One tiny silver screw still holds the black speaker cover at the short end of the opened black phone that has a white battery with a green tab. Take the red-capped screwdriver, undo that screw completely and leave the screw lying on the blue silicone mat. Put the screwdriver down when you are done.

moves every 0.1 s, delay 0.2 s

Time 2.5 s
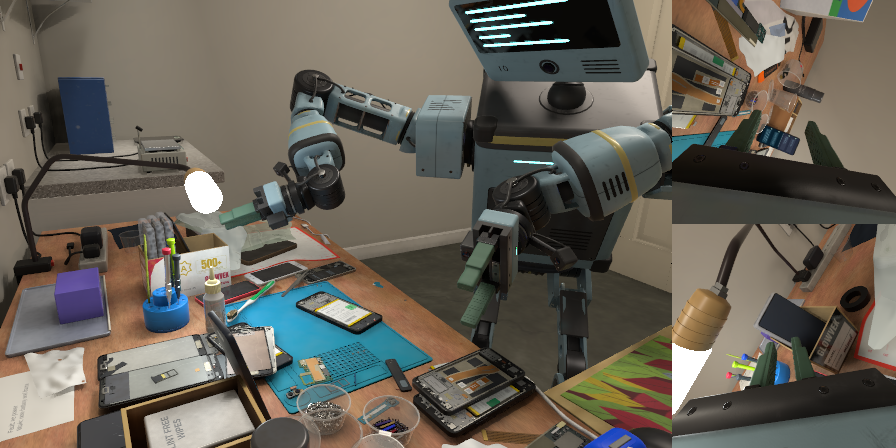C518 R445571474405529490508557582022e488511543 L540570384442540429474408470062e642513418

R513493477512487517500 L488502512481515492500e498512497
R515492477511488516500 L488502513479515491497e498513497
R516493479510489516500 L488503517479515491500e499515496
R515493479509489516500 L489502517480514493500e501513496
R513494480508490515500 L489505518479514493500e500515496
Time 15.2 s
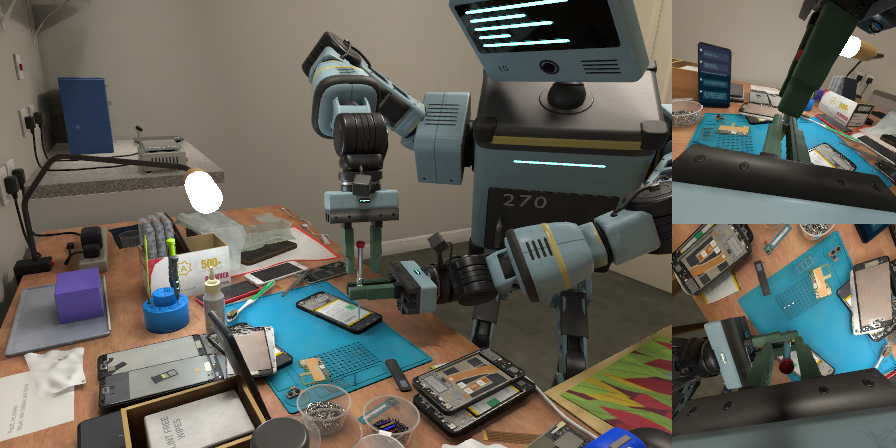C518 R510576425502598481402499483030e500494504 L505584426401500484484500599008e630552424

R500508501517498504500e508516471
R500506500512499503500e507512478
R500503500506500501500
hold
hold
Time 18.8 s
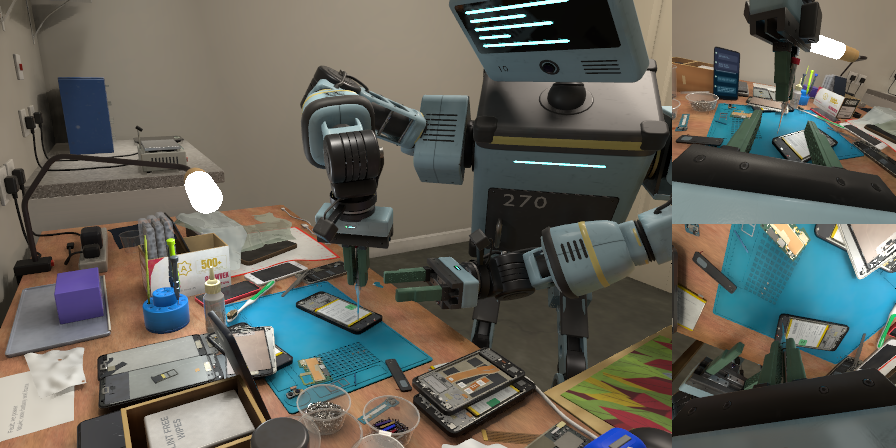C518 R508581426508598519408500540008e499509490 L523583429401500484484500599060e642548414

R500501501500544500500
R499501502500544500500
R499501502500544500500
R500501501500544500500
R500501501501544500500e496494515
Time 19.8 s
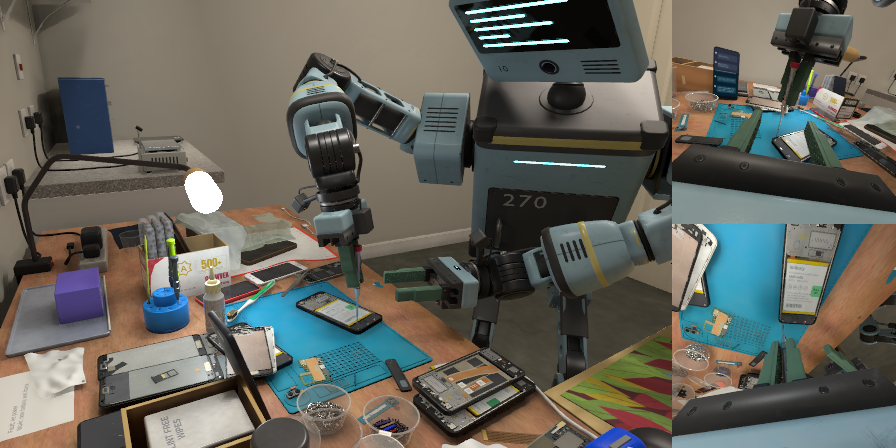C518 R508583427518598489550500586008e495502505 L523583430401500484484500599060e642548414

R500501501501514500500
hold
R500500499500500500500
hold
R500500500
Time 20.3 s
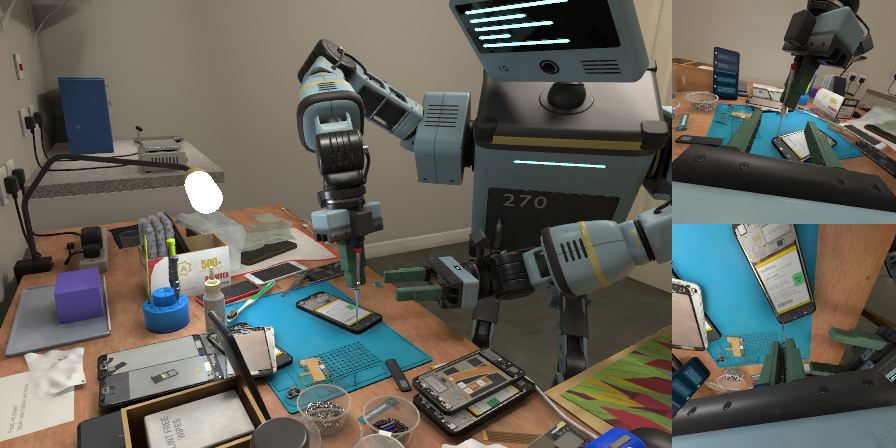C518 R508583428512598484580500560008e497497506 L523583430401500484484500599060e642548414

hold
R501501500
R501502499
R501502499
hold
hold
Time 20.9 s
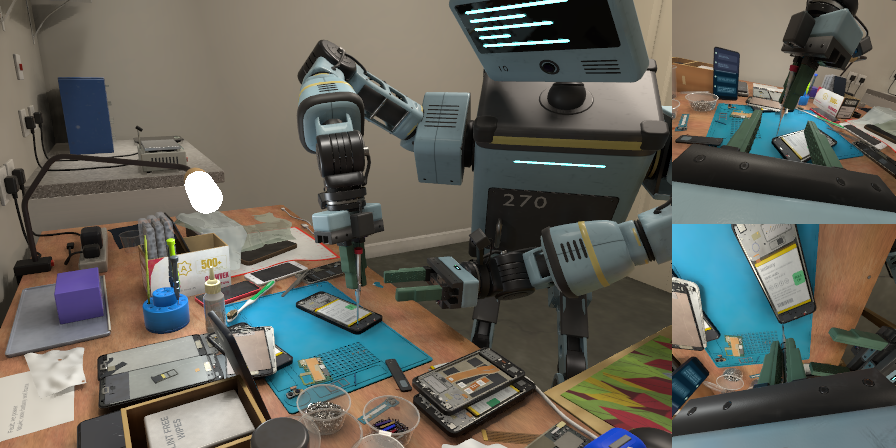C518 R508584427512598483580500560008e497497505 L523583430401500484484500599060e642548414

hold
R500501500
R500502500
R500502500
hold
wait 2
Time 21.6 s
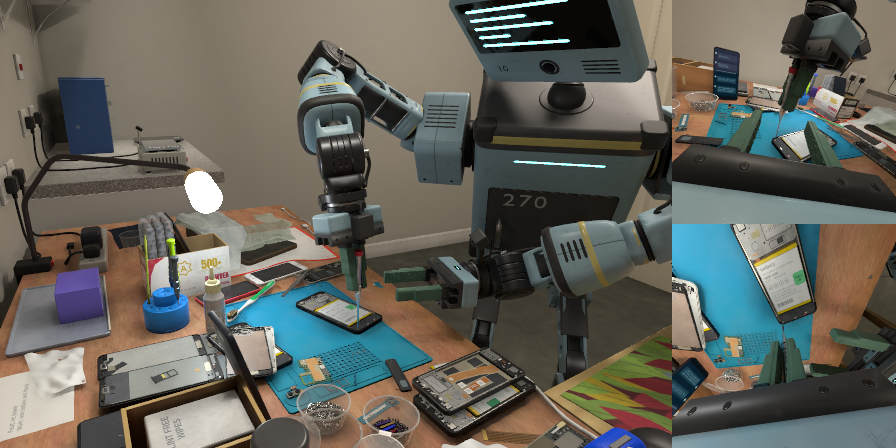C518 R508585427512598483580500560008e497497505 L523583430401500484484500599060e642548414

R500501500
R500501499
R501501499
hold
R501501501
R500501502
hold
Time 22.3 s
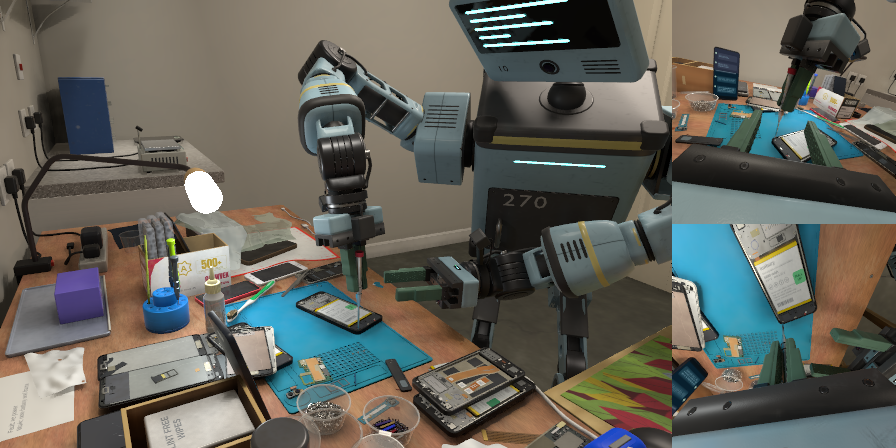C518 R508585427512598483580500560008e498497505 L523583430401500484484500599060e642548414

R499500501
R499501500
R499501498
R500500499
hold
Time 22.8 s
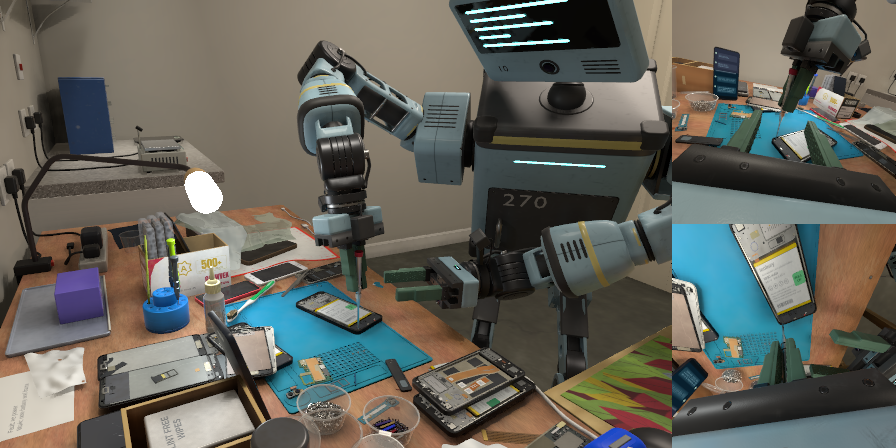C518 R508585427513598483580500560008e497498505 L523583430401500484484500599060e642548414

hold
R500501500500492500500
R500502500500483500500
R499503500500474500500
R499502499500467500500
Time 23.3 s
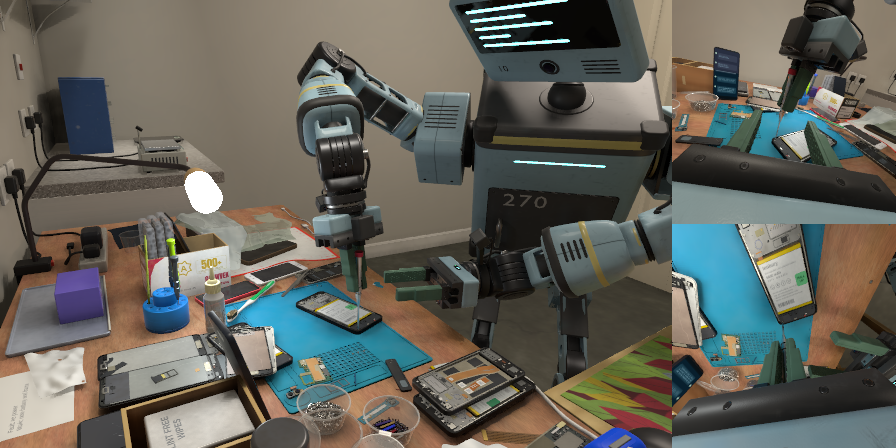C518 R508585427514598485574500567008e497498505 L523583430401500484484500599060e642548414

R499502499500464500500
R499502499499464500500
R500503499499463500500e498514490
R500503499500463500500
R500503499500464500500
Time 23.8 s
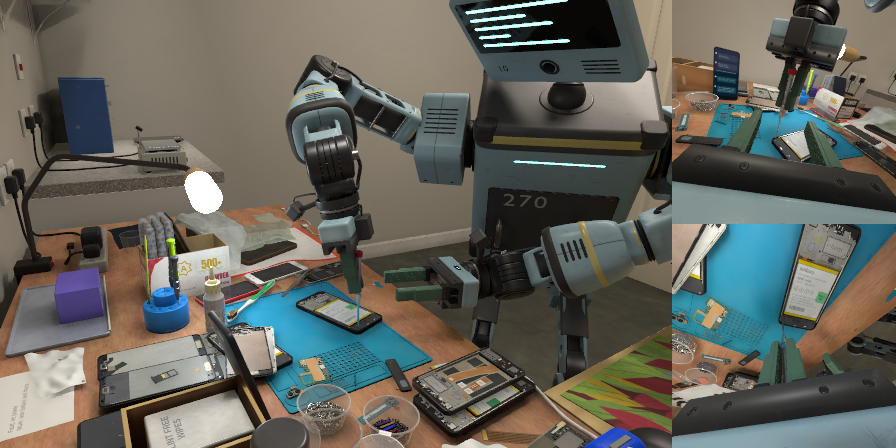C518 R508585427520598496520500598008e495504501 L523583430401500484484500599060e642548414

R500503499499464500500
R500503499499463500500
R500503499500463500500
R501503499500463500500e504507488
R501503499499463500500
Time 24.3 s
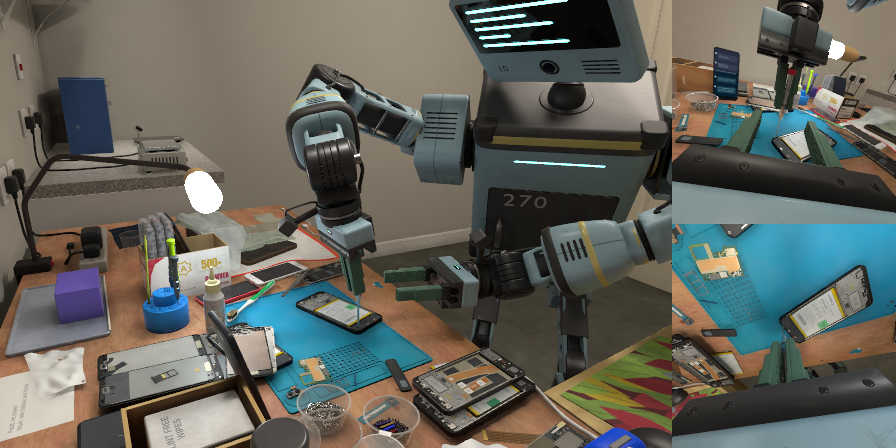C518 R508585426519598510453500588008e496509495 L523583430401500484484500599060e642548414

R501503500499463500500
R501503499499463500500
R501503499499463500500
R501503499499463500500e502504494
R501503500499463500500e498509497
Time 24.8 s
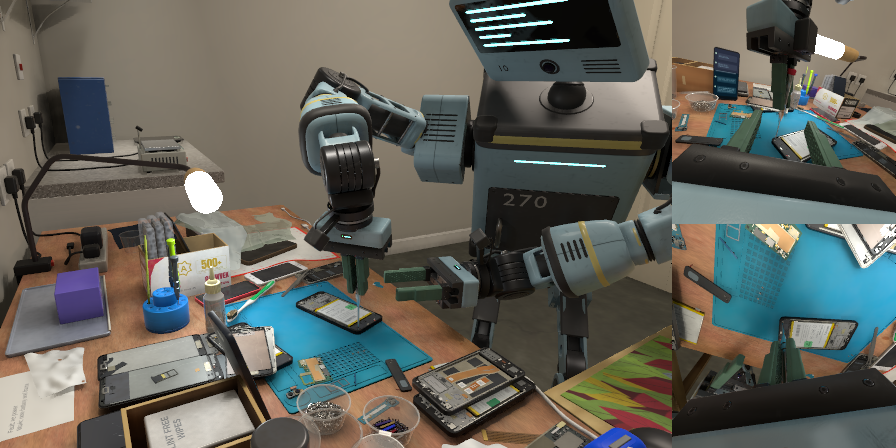C518 R508585426508598520407500537008e499510489 L523583430401500484484500599060e642548414

R501503500499464500500e496510500
R500503500499471500500
R500503500500480500500
R500503500500489500500
hold
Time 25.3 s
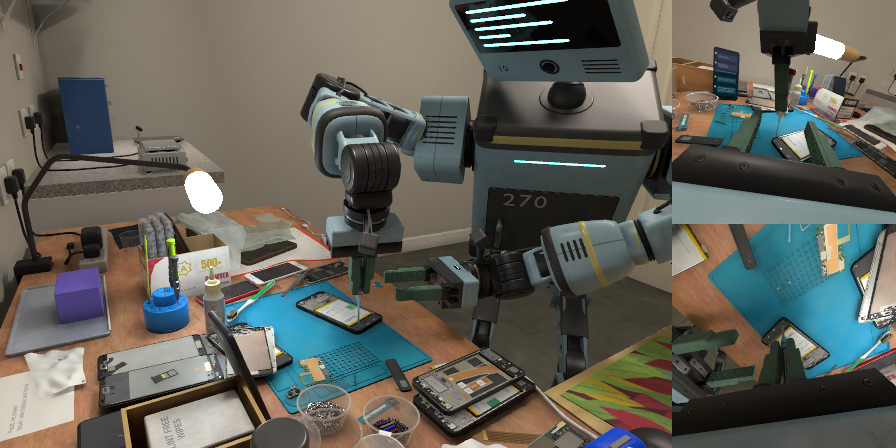C518 R509585426495598520403500477008e499513488 L523583430401500484484500599060e642548414

hold
R500503500499492500500
R500503500499482500500
R500503500500473500500e497503503
R500503500500465500500
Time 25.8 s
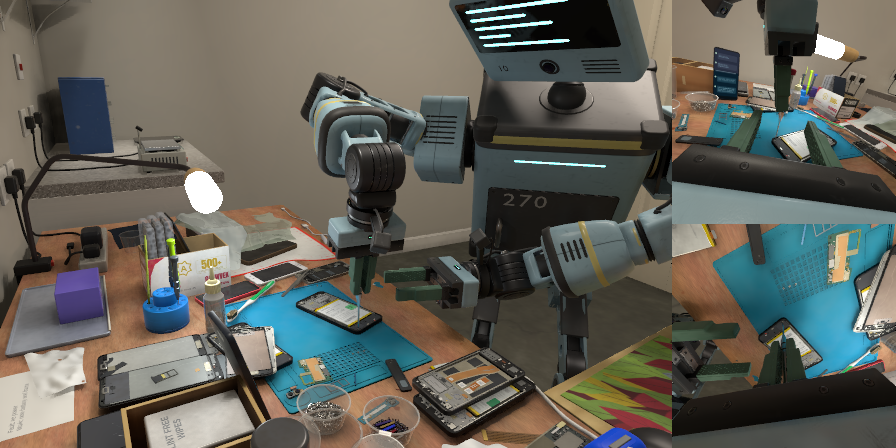C518 R509585426492598519407500463008e499513488 L523583430401500484484500599060e642548414

R500503500499462500500
R500503501499462499500
R500503501499462499500
R500503500500462500500e493505509
R500503500500461500500
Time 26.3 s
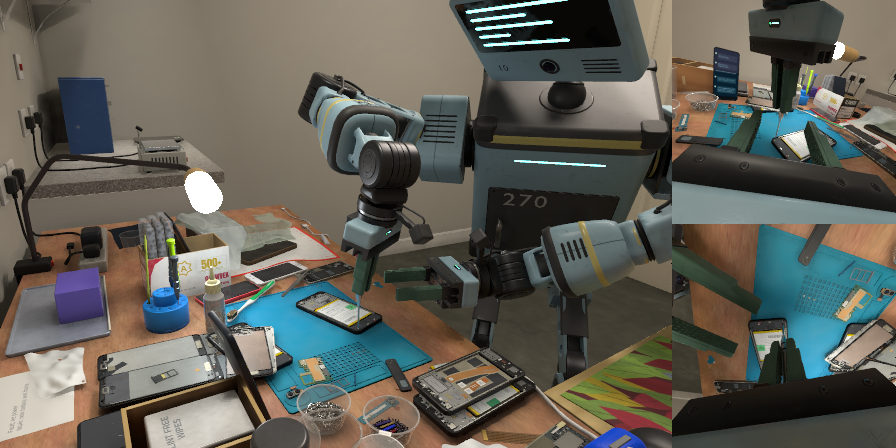C518 R509585426482598511450500414008e497512490 L523583430401500484484500599060e642548414

R500503501499461500500
R499503501499461500500
R499503501500461500500
R499503500500462500500e491506515
R499503501500462500500
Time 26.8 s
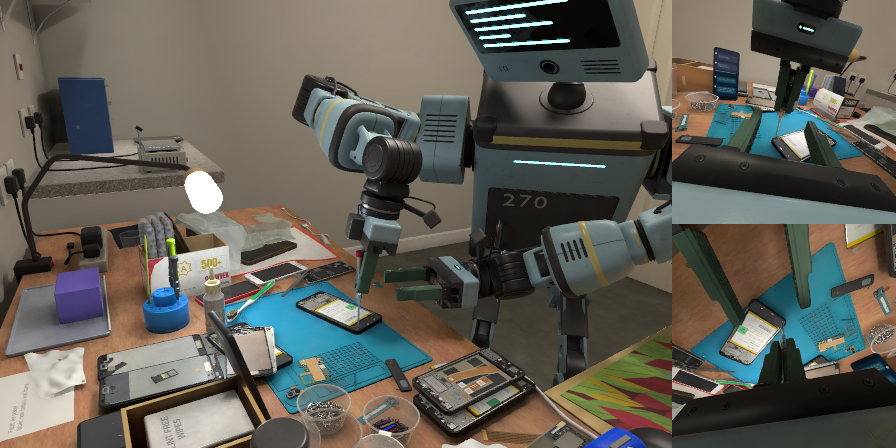C518 R510585427479598496521500402008e494513497 L523583430401500484484500599060e642548414

R499503501500461500500
R498503501500461500500
R498502500500462500500e492509515
R498502500500462500500
R498502500500462500500
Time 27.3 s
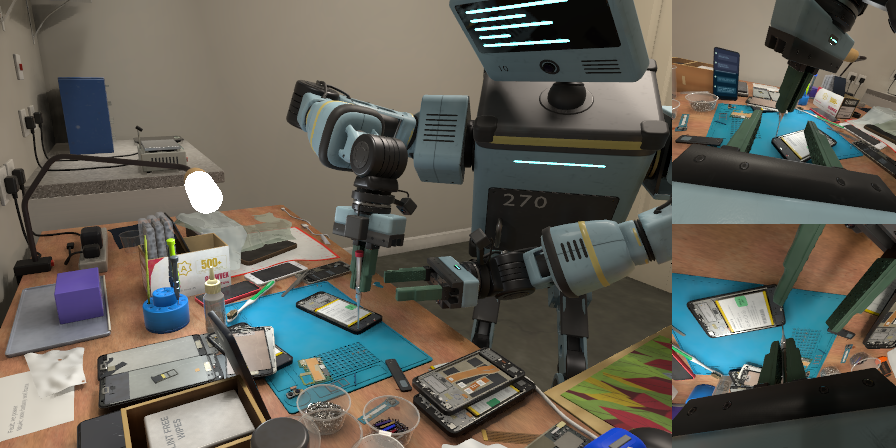C518 R509585427488598483581500441008e490515505 L523583430401500484484500599060e642548414

R499502500499463500500
R499502500499470500500
R499502500500478501500
R499502500500488501500
hold
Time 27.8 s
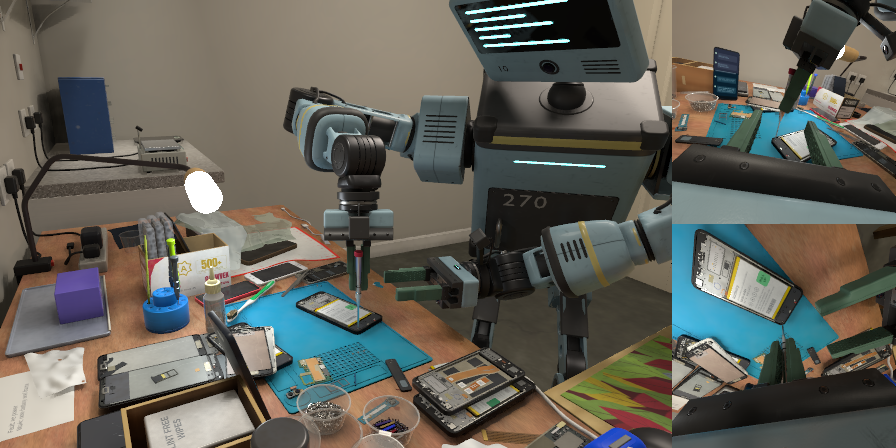C518 R509585427500598479600500500008e487519511 L523583430401500484484500599060e642548414

hold
R499500500500500500500e499503501
R500497500500502500500e499503501
R500497500500511500500
R501497500500523500500
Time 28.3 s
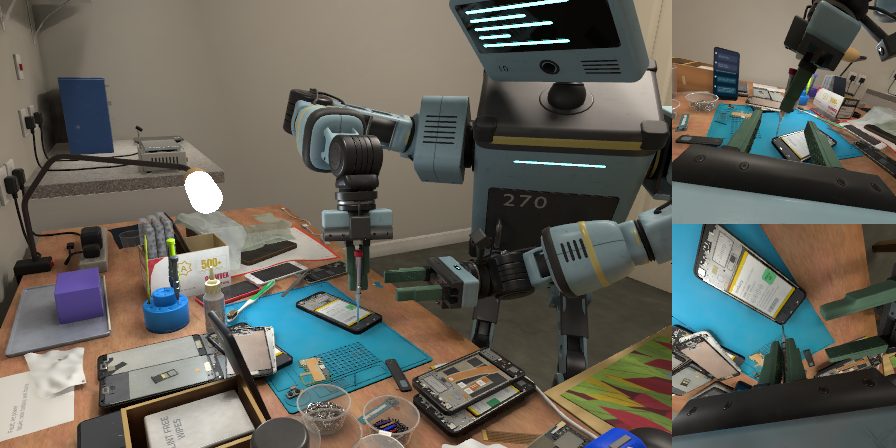C518 R509585427502598479600500507008e487520511 L523583430401500484484500599060e642548414

R501499499501536500500
R501500499501545500500
R501500499500548500500e507494484
R502500499500549500500
R501500499500551500500
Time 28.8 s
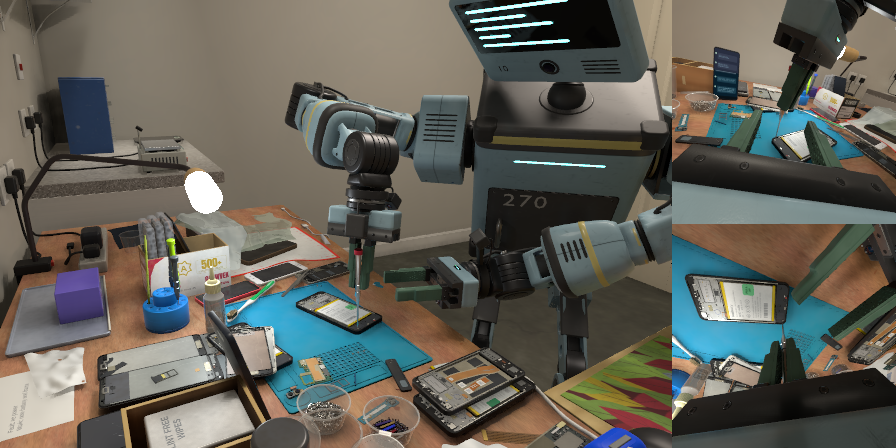C518 R509584427491598482590500457008e489516508 L523583430401500484484500599060e642548414

R501500499500553500500e511493479
R500500499500554500500
R500501499500553499500
R500500499500554499500e510499482
R500500499501553500500
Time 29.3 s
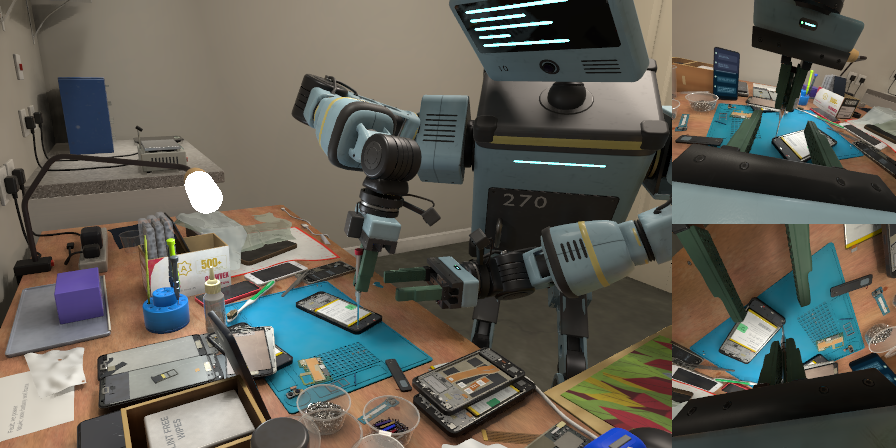C518 R509584426479598499504500400008e494513497 L523583430401500484484500599060e642548414

R500501499501554500500
R500500499500553500500e506501489
R499500499500553500500
R499500500500553500500
R498500500501553500500e500502500
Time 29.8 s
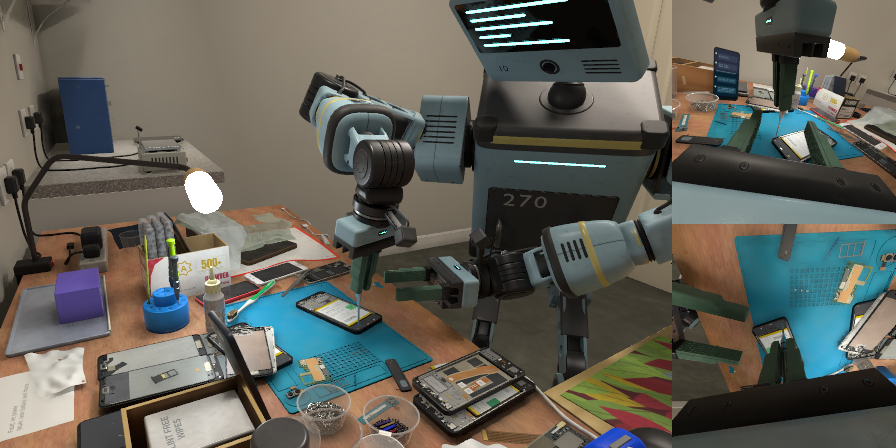C518 R509584426489598517417500444008e498512489 L523583430401500484484500599060e642548414

R498499500501553500500
R499500500501554500500
R499499500500553500500e494499510
R499500501500553500500
R499500501500553500500e491498517 L500500500
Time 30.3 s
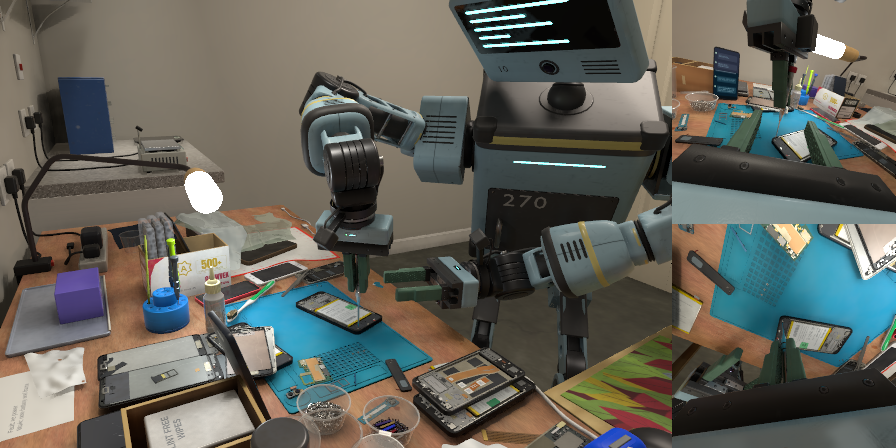C518 R508584426509598519409500541008e498512489 L523583430401500484484500599060e642548414

R499500501501553500500
R500499501501553500500
R500499501501553500500e493493520
R500499502500553500500
R499500502500553500500
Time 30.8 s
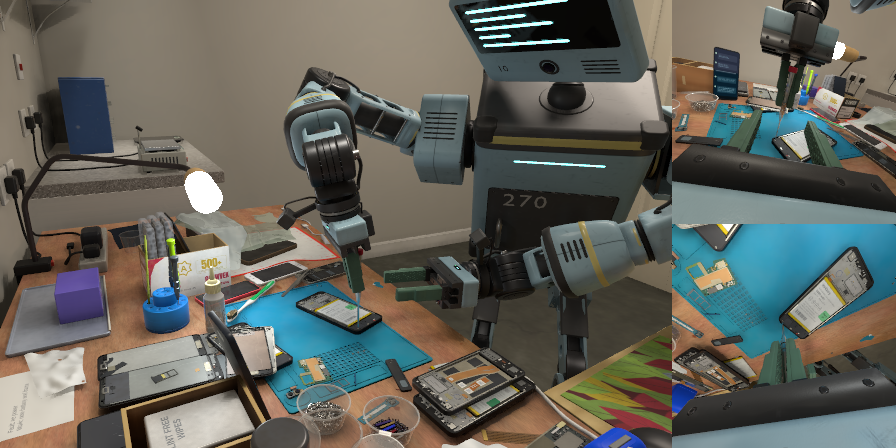C518 R508584426521598503488500599008e494510498 L523583430401500484484500599060e642548414

R500500501501552500500e499489515
R501500501501545500500
R501500501501535500500
R500499500500521500500
R500500500500509500500
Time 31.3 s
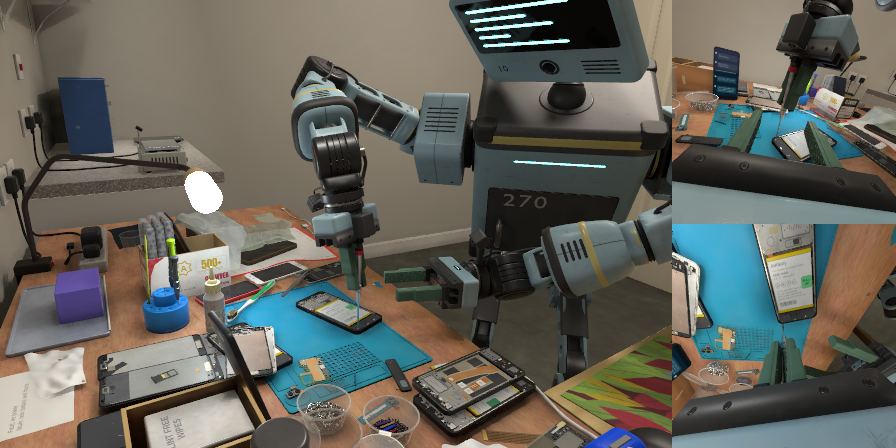C518 R508584427515598485571500570008e493504507 L523583430401500484484500599060e642548414

hold
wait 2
R500501500
R500502500
R500502500
hold
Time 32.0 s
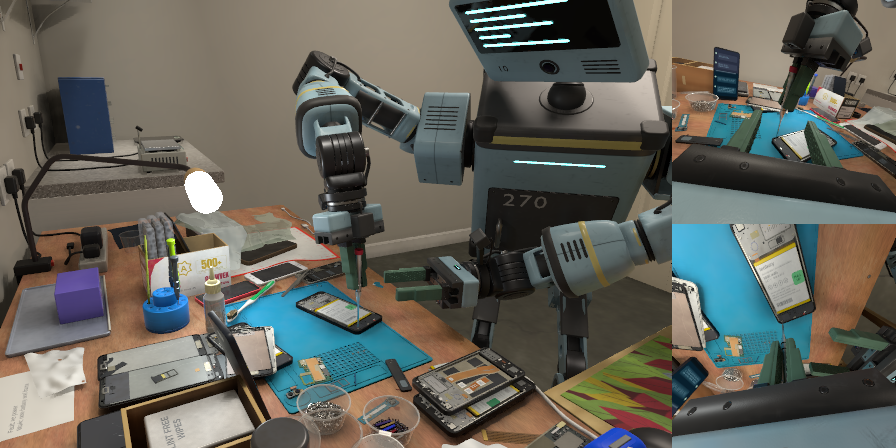C518 R508584427513598483580500560008e494502507 L523583430401500484484500599060e642548414

R500501500
hold
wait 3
R499500499
R500500499
R501501500
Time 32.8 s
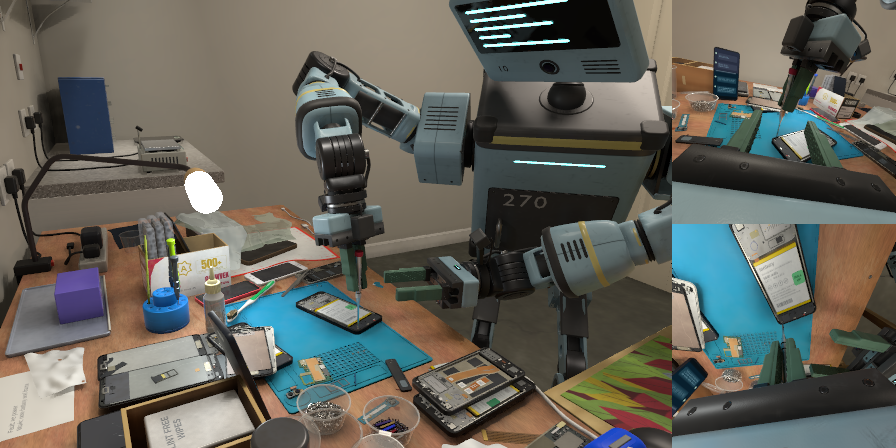C518 R508585427513598483580500560008e494502507 L523583430401500484484500599060e642548414

R501501501
R500501502
R499501501
R499500500
hold
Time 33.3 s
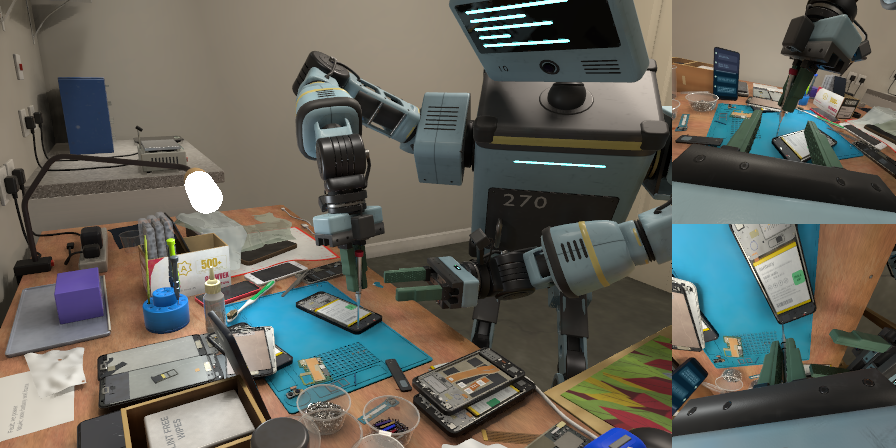C518 R508585427513598483580500560008e494502507 L523583429401500484484500599060e642548414

R500501500
hold
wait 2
R500500499
hold
R500501498
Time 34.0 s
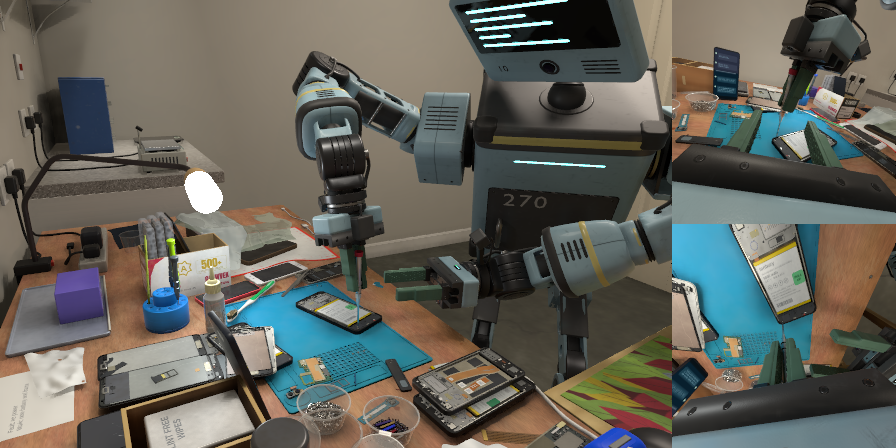C518 R508585427513598483580500560008e494502507 L523583430401500484484500599060e642548414

hold
R500500499
hold
hold
R500500500
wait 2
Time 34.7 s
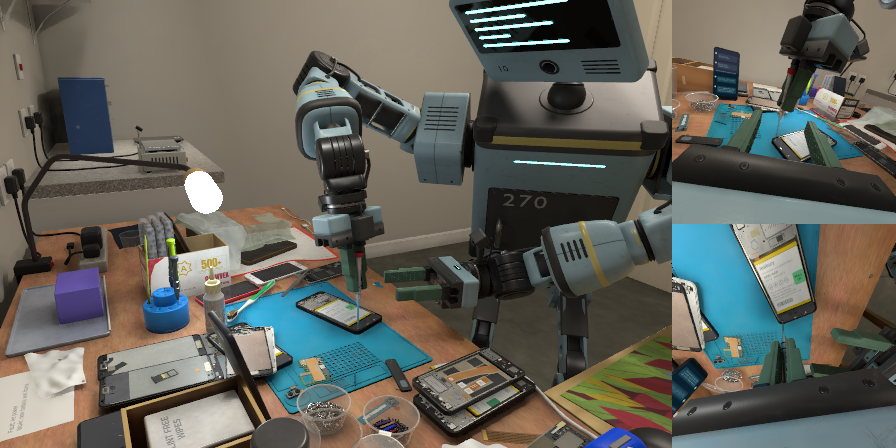C518 R508585427513598484580500560008e494502506 L523583430401500484484500599060e642548414

R500501500500492500500
R499502500500482500500
R499502500500472500500
R499502500500464500500
R499502499500461500500
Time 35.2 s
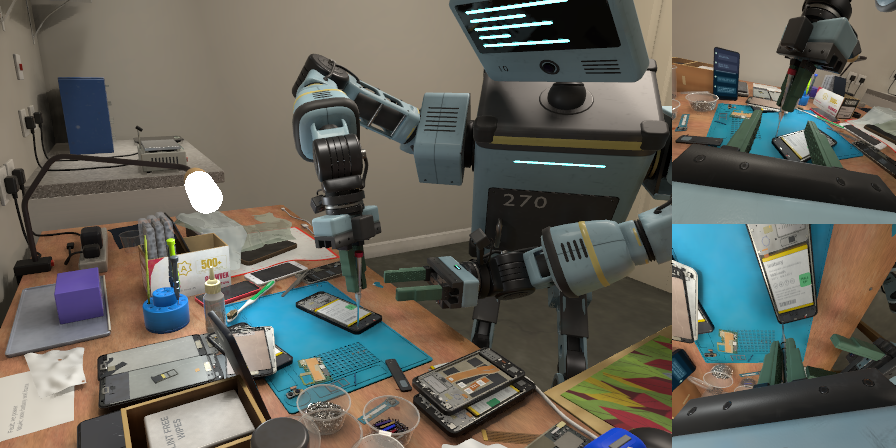C518 R508585427515598486567500574008e494504506 L523583430401500484484500599060e642548414

R500502499500461500500e499513490
R500502499499461500500
R500502499499460500500
R500502499499460500500
R500502499499460501500
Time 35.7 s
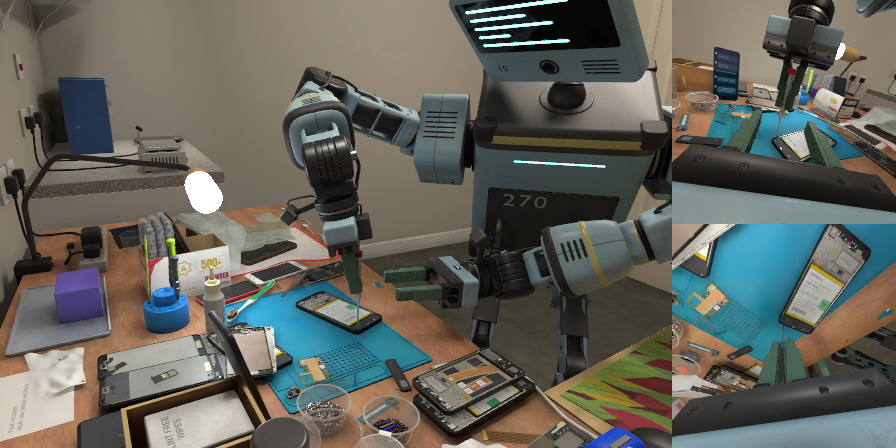C518 R508585427521598500500500600008e493510501 L523583430401500484484500599060e642548414

R500502499499461501500
R500502499500461500500e505506487
R500502499500460500500
R501502499499460500500
R501502500499461500500
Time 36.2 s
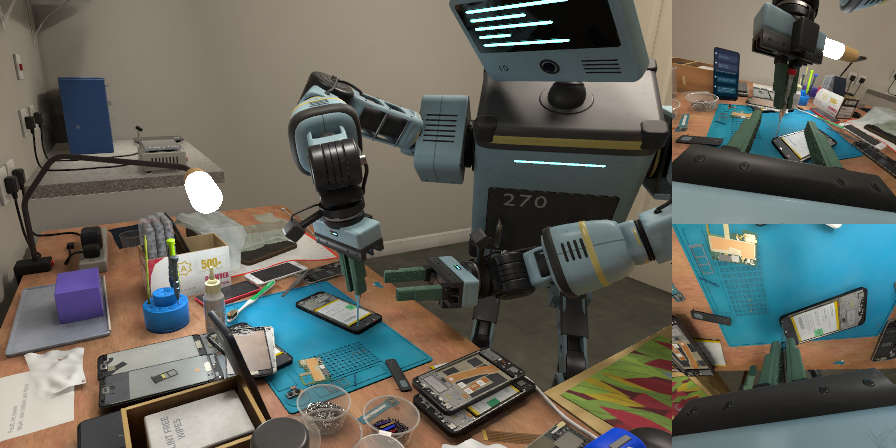C518 R508585426516598515432500573008e496512493 L523583430401500484484500599060e642548414

R501502500499460500500e503503494
R501502500499460500500
R501503500500460500500
R500503500500461500500
R500503500499461500500e499502500
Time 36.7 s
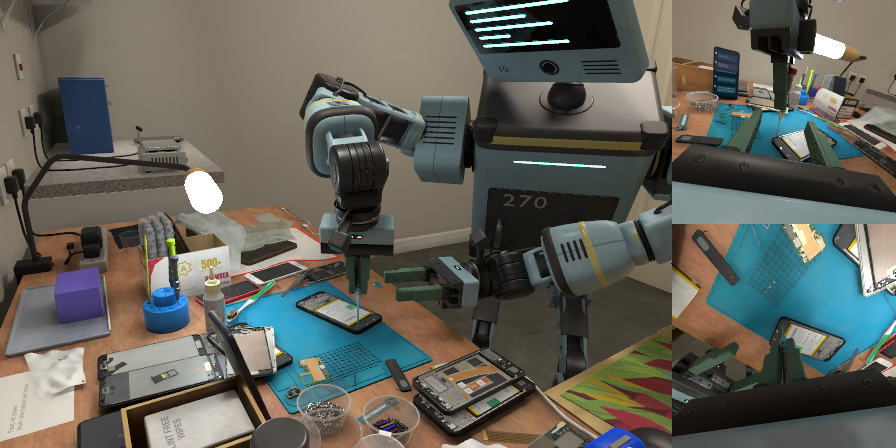C518 R508585426501598521400500507008e498513488 L523583430401500484484500599060e642548414

R500503500499461500500
R500503500500460500500
R500503500500460500500
R500503500499460500500e494502508
R500503501499461500500
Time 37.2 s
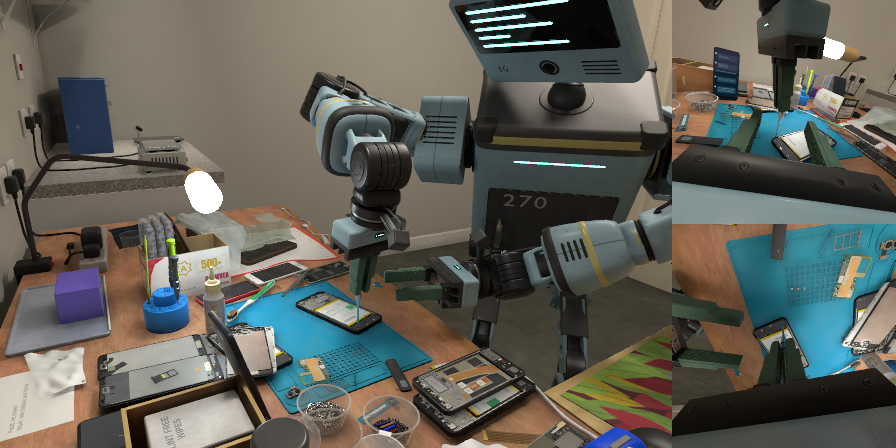C518 R509585426488598518418500443008e499512488 L523583430401500484484500599060e642548414

R500503500499461500500
R500503500500460500500
R499503500500460500500e491505513
R499503501499461499500
R499503501499461499500
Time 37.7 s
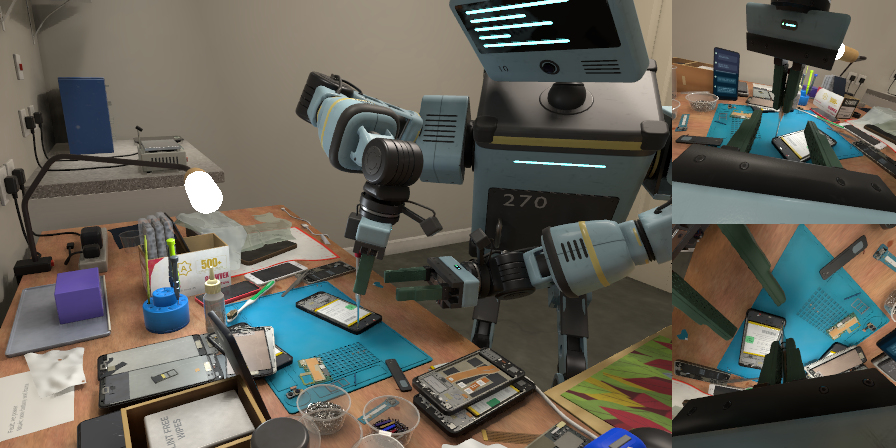C518 R509585426479598503487500401008e496512493 L523583430401500484484500599060e642548414

R499503500500461500500
R499502500500460501500
R499502500499460500500e491508516
R499502501499460500500
R499502500500461500500
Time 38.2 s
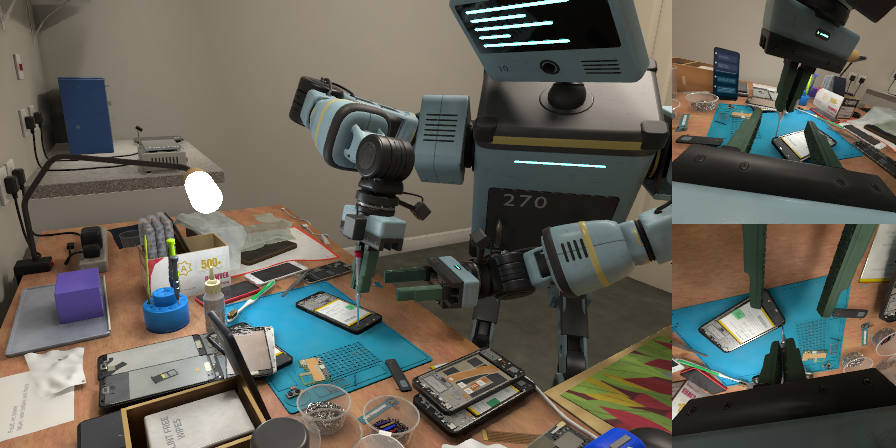C518 R509585427483598488558500418008e492514501 L523583430401500484484500599060e642548414

R499502500500461501500
R499502500500461500500e494509511
R498502500499463500500
R498502500499469500500
R499502500500477501500
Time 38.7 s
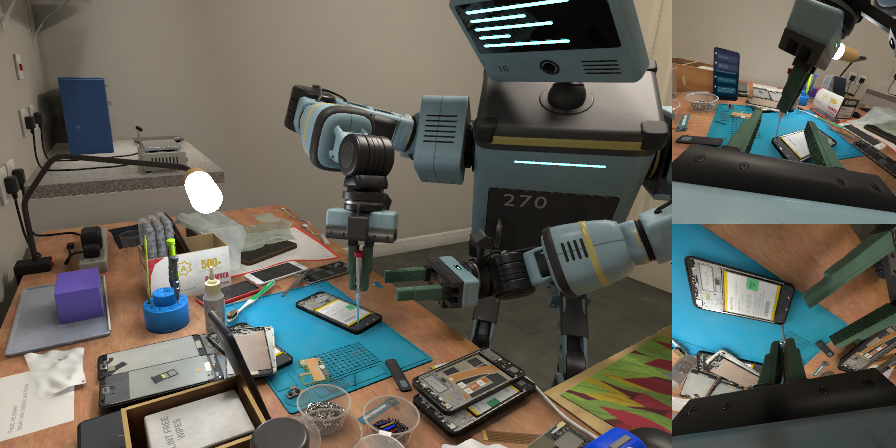C518 R509585427496598480598500479008e488518509 L523583430401500484484500599060e642548414

R499502500500488501500
R499502500500497500500
hold
hold
R500500500
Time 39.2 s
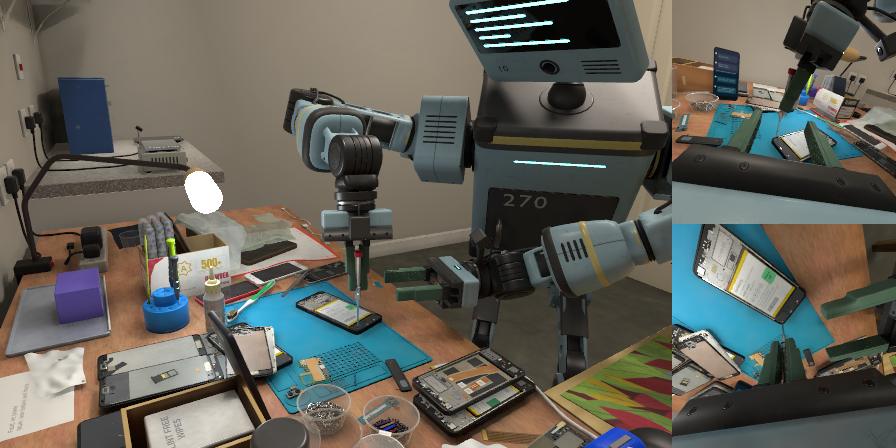C518 R509585427502598479600500507008e487519511 L523583430401500484484500599060e642548414

R500497500500502501500
R500496500500511500500
R500496500500523500500e501498498
R501498500501536500500e503496493
R501500499501545500500
R501500499500549500500
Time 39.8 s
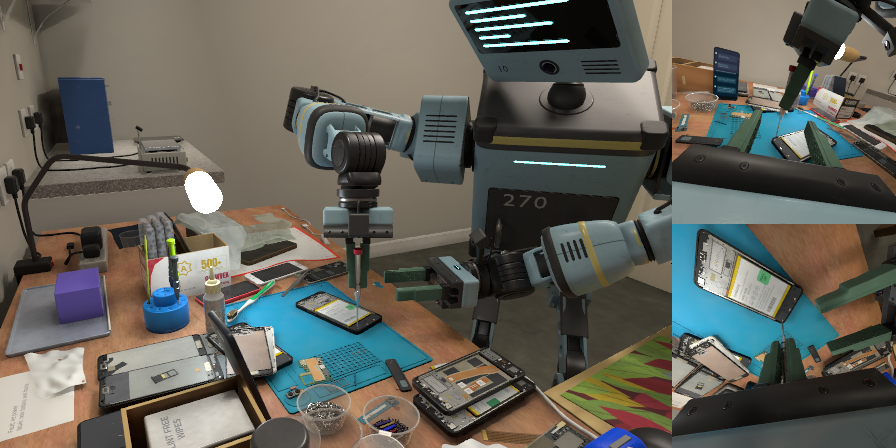C518 R509584427498598479599500490008e487518511 L523583430401500484484500599060e642548414

R501500500500550500500e508493483
R501500499500552500500
R501501499500552500500
R500500499500553500500
R500500499500553499500e510498481
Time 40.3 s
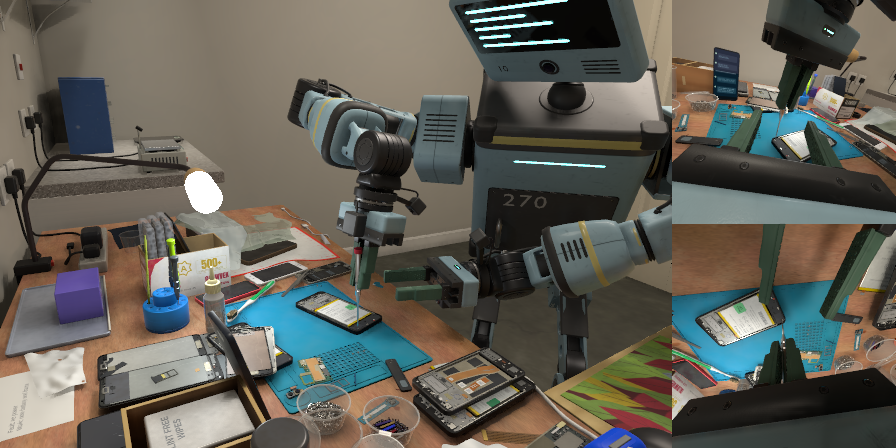C518 R509584427482598489552500415008e491514502 L523583430401500484484500599060e642548414

R500500499500553499500
R500501499501554500500
R500500499501553500500e508501486
R500500499500554500500
R499500500500553500500
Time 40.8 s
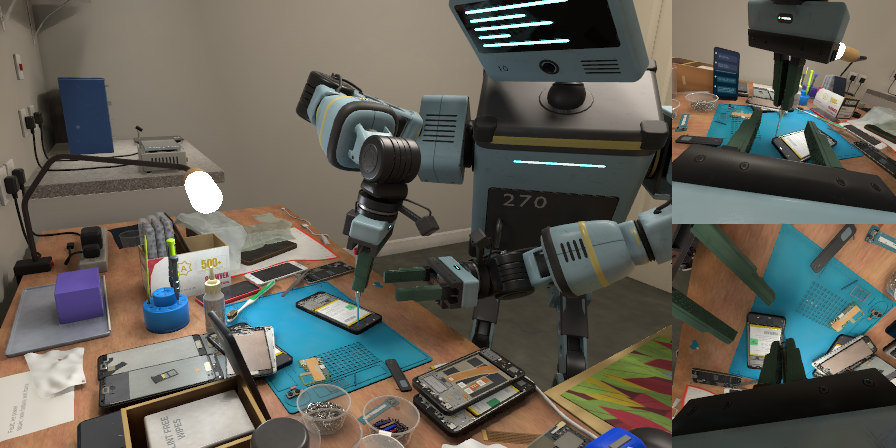C518 R509584426482598510455500411008e497511492 L523583430401500484484500599060e642548414

R499500500500553500500
R499500500501553500500e500503498
R499500500501553500500
R498500500500554500500
R499499500500553500500e494500509
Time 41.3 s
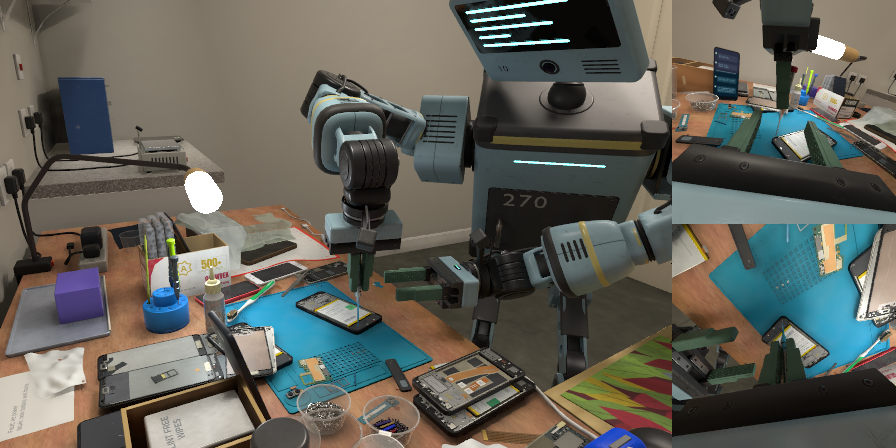C518 R509584426498598521400500491008e499512488 L523583430401500484484500599060e642548414

R499499501500553500500
R499500501501554500500
R499500501501553500500e492497517
R500499501501553500500
R500500501500554500500
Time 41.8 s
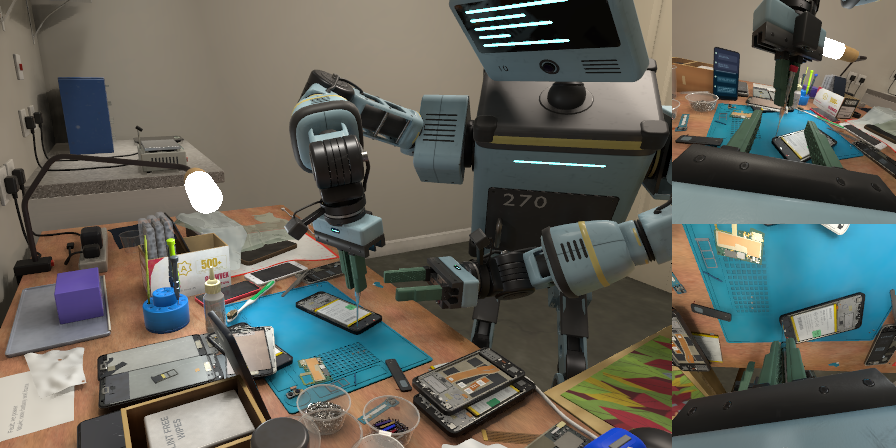C518 R508584426517598512441500580008e496511494 L523583430401500484484500599060e642548414

R500500501500553500500e495491519
R500500501501553500500
R500500501501551500500
R501500501500545500500e502487510
R501501501500535500500
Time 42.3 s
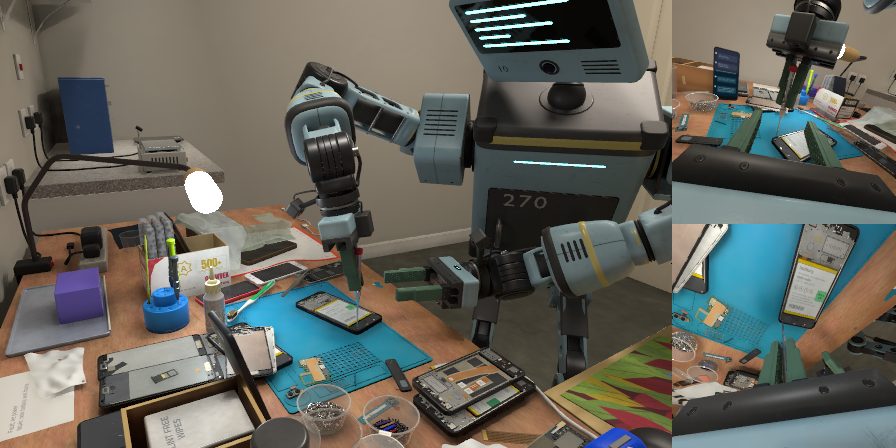C518 R508584427519598492537500593008e493507504 L523583430401500484484500599060e642548414

R500501500500522500500
hold
hold
hold
R500501500
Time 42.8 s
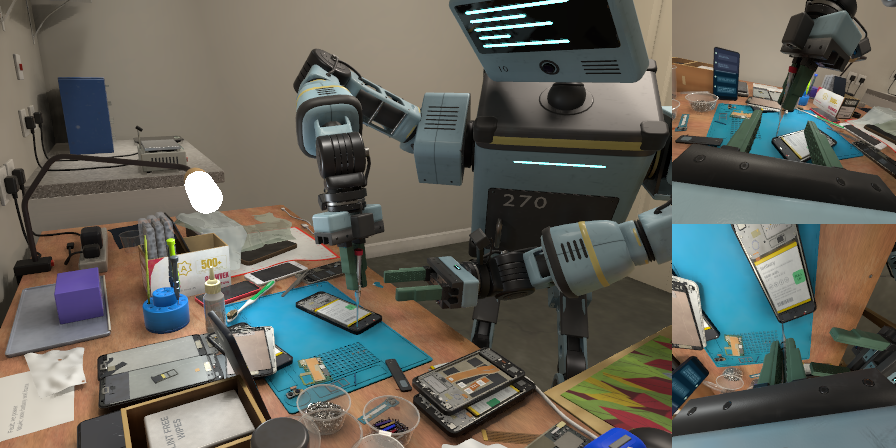C518 R508584427512598483580501560008e495501507 L523583430401500484484500599060e642548414

R501501499
R501501499
R500501499
hold
hold
hold
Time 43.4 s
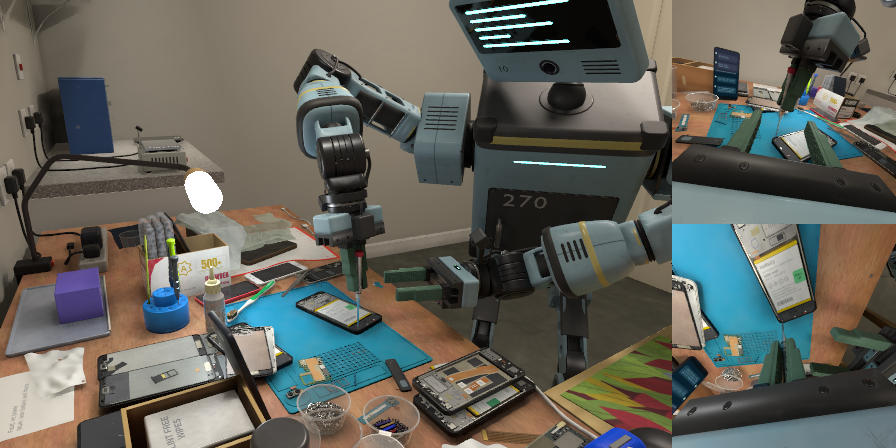C518 R508585427512598483580500561008e495501506 L523583430401500484484500599060e642548414

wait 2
R500501500
R501501500
hold
R500501501
hold
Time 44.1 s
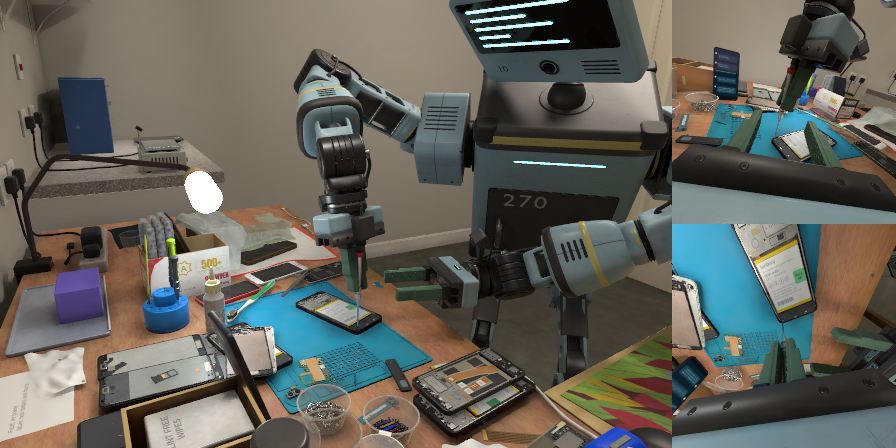C518 R509585427512598483580501561008e495501506 L523583430401500484484500599060e642548414

hold
R499501500
hold
R500501500
hold
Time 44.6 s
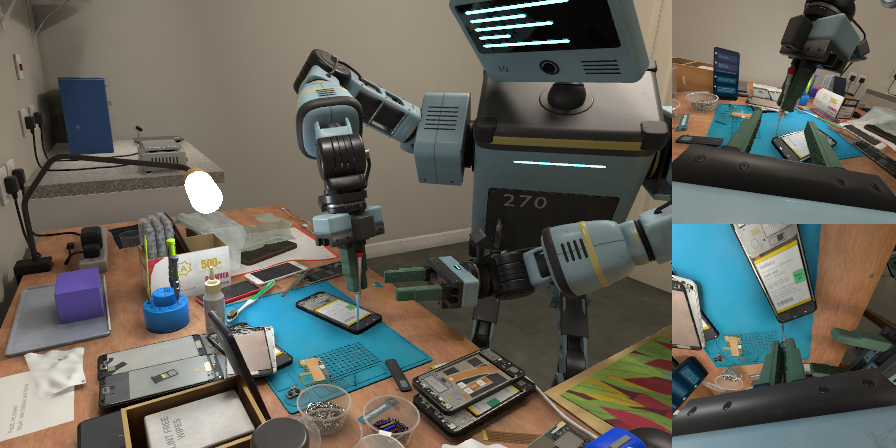C518 R508585427513598483579500561008e495501506 L523583430401500484484500599060e642548414

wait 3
R500500501
hold
R499500500
hold
hold
R500501500
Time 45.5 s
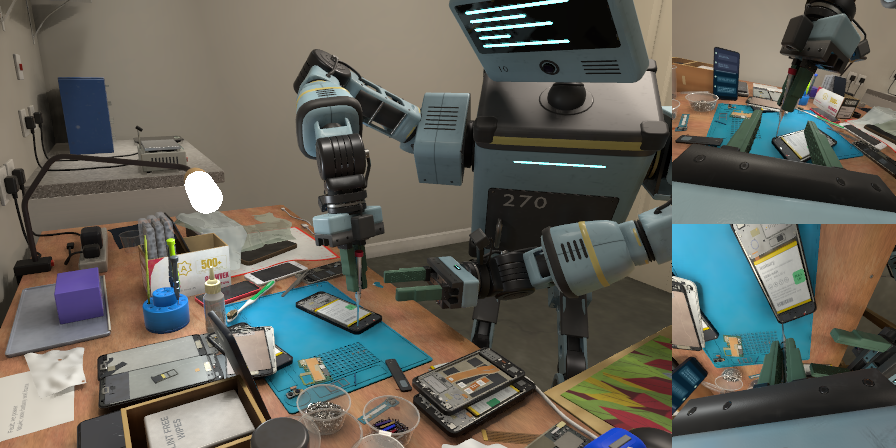C518 R508585427513598483579500561008e495501506 L523583430401500484484500599060e642548414

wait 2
R500501500500492500500
R500502500500482500500
R499502499500473500500
R499502499500465500500
R500502499500461500500
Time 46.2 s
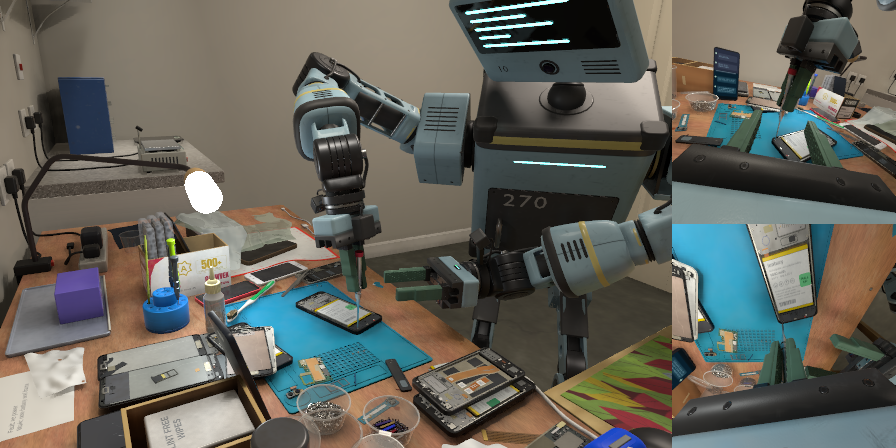C518 R508585427514598485571500570008e494503506 L523583430401500484484500599060e642548414

R500502500500460500500
R500502500499460500500e500511489
R500502500499460500500
R500502500500461500500
R500502499500460501500
